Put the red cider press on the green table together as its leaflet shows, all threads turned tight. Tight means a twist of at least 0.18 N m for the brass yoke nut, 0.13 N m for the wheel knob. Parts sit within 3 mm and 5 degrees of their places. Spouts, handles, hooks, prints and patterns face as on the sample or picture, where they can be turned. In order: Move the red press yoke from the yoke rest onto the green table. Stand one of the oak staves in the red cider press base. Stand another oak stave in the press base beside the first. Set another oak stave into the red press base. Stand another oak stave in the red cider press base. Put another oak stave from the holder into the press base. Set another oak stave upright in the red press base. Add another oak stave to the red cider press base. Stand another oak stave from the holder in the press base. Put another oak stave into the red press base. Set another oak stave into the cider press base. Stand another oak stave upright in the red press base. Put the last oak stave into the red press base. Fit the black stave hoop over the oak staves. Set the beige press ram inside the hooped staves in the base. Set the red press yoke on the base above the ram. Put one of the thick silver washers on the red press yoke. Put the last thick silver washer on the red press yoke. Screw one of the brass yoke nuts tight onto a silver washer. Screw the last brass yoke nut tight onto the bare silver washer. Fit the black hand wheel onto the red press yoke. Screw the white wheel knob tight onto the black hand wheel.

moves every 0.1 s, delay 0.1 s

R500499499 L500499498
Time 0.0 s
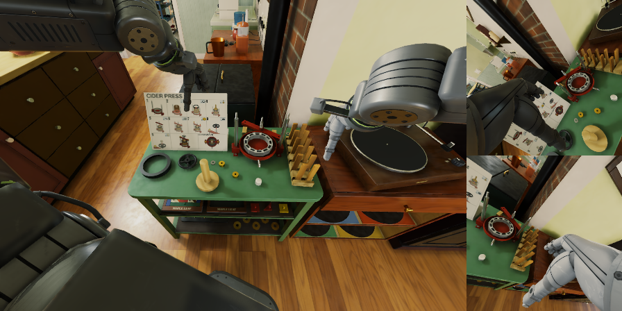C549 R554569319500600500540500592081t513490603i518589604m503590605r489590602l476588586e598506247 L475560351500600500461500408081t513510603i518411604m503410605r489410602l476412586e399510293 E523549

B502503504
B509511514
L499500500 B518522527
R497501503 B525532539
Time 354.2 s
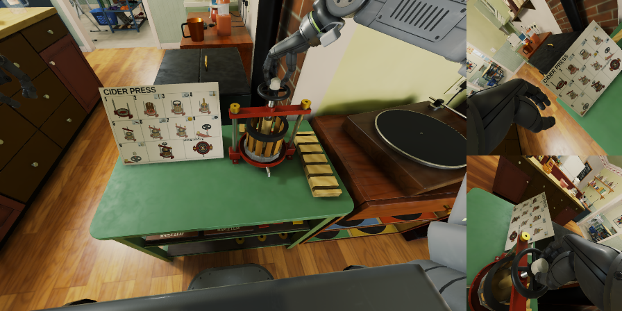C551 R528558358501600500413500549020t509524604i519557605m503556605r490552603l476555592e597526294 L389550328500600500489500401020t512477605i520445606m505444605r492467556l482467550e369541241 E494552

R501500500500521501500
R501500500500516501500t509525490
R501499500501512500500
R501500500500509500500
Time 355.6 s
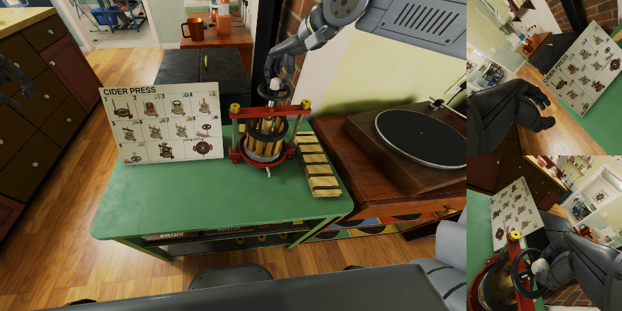C551 R528558358500600500429500570020t510524604i518557605m503556605r490552603l476555592e599522291 L389550328500600500489500401020t512477605i520445606m505444605r492467556l482467550e369541241 E494552

Rt500499500i500501500m500501500r500502500l500502500
Rt500498500i500502500m500502500r500503500l500503500
Rt501498500i500502500m500503500r500503500l500503500
Rt501493500i499507500m500506500r500509500l500509500
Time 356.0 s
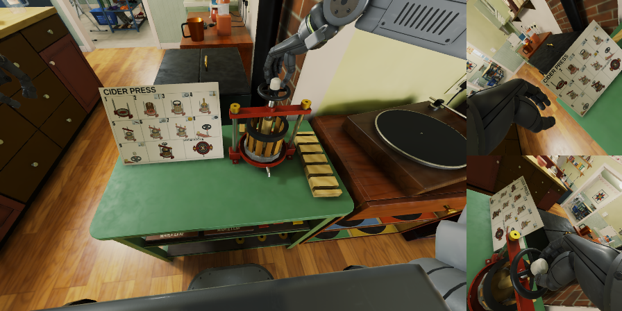C551 R528558358500600500429500570025t509521604i519559605m503558605r490555603l476557592e599522291 L389550328500600500489500401020t512477605i520445606m505444605r492467556l482467550e369541241 E494552

R500499498t502494500i499505500r500509500l500509500
Ri499502500
Rt502498500
R501490499t501499501
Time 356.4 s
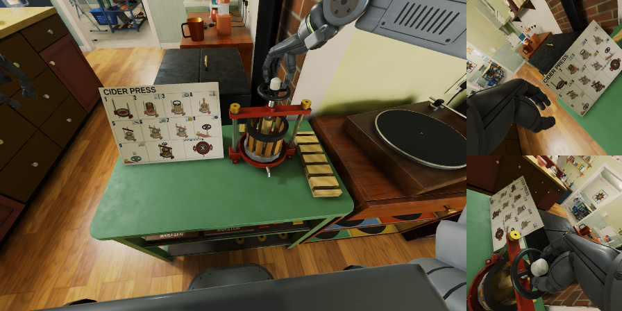C551 R528558358500600500429500571036t511515604i518564605m503563605r490564603l476566592e599522291 L389550328500600500489500401020t512477605i520445606m505444605r492467556l482467550e369541241 E494552

R501478499t501498501i500501501m500502501r500502500l501501500
R509469489t501493500i500507500m500507500r500507500l501507500
R520467476t501488500i500513500m500513500r500512500l500511499
R532473463t500485500i500515500m500515500r500515499l500513497
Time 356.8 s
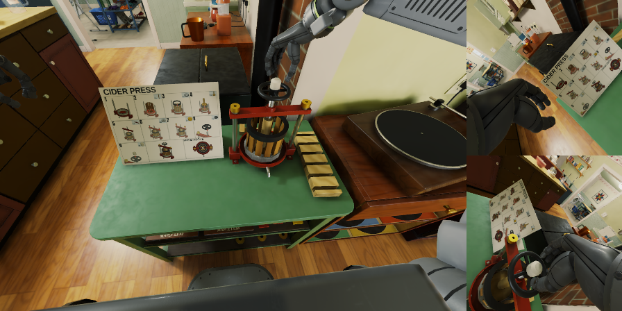C551 R529551356500600500429500570044t513511604i518567606m503568605r490568603l477571592e599521290 L389551328500600500489500401020t512477605i520445606m505444605r492467556l482467550e369541241 E494552

R539479455i500511500
R539485455
R536490459
R528493467
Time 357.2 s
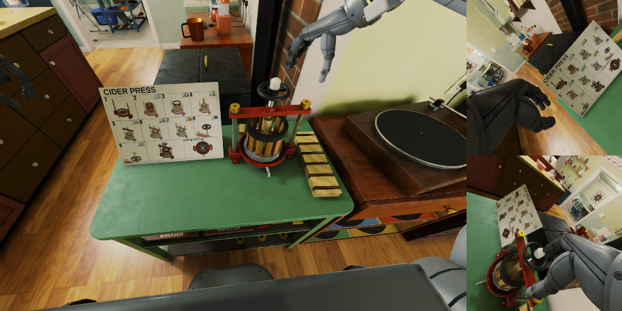C551 R540545343500600501429499571070t512498604i518580606m503580605r490581602l477581589e608523280 L389550328500600500488500401020t512477605i520445606m505444605r492467556l482467550e369541241 E494552

R521495475
R514496483
hold
hold
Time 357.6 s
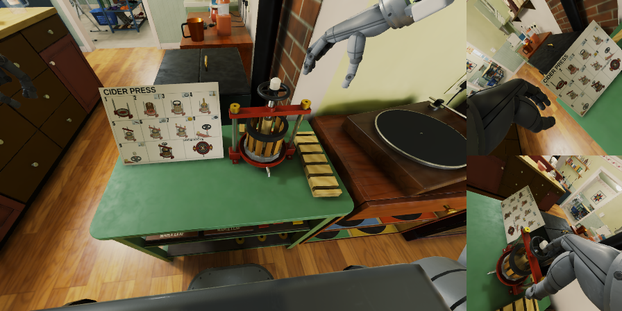C551 R547543335500600501429499571070t512498604i518581606m503580605r490581602l477581589e615527273 L389550328500600500489500401020t512477605i520445606m505444605r492467556l482467550e369541241 E494552

hold
hold
hold
hold
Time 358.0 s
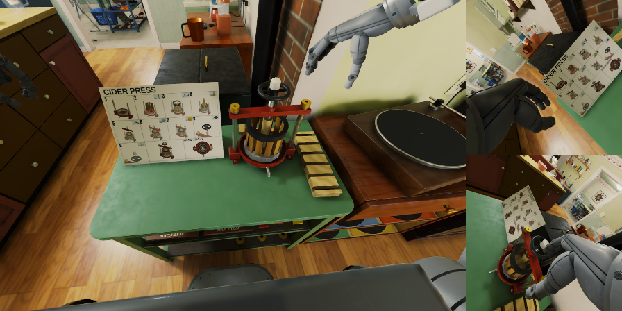C551 R548543335500600500429500571070t512498604i518581606m503580605r490581602l477581589e615528272 L389550328500600500489500401020t512477605i520445606m505444605r492467556l482467550e369541241 E494552

hold
hold
hold
hold
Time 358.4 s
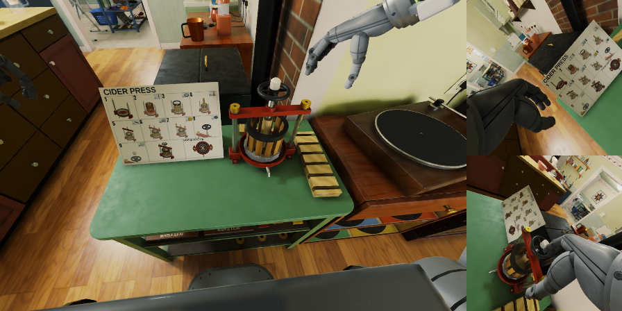C551 R548543335500600500429500571070t512498604i518581606m503580605r490581602l477581589e615528272 L389550328500600500489500401020t512477605i520445606m505444605r492467556l482467550e369541241 E494552

done
